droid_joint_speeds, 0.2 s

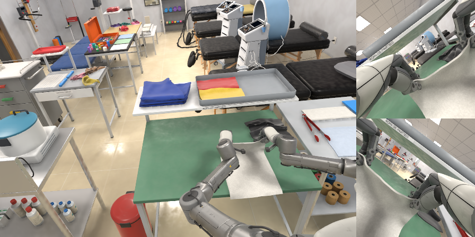R joints 58 27 -66 75 -2 -49 81, 845 -45 117, 49 6 -87, 86 11 49, 0, tips 17 41 135, 27 56 136, 10 56 137, -11 52 132. L joints 50 36 -56 78 5 -36 64, 856 152 119, 48 -11 -87, -85 19 -50, 0, tips 17 -41 135, 26 -55 136, 9 -58 137, -11 -51 132. Torso joints 682. Base. Camera -148 423 1028, 82 0 -57, -7 -99 -10

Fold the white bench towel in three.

[-0.18, 0.05, 0.03, 0.26, -0.21, -0.13, 0.07, 1.00, 0.000, 0.000, 0.000, 0.000, 0.000, 0.000, 0.000, 0.000, 0.000, 0.000, 0.000, 0.000, -0.23, 0.05, 0.10, 0.27, -0.24, -0.09, 0.08, 1.00, 0.000, 0.000, 0.000, 0.000, 0.000, 0.000, 0.000, 0.000, 0.000, 0.000, 0.000, 0.000, 0.000, 0.000, 0.000, 0.00]
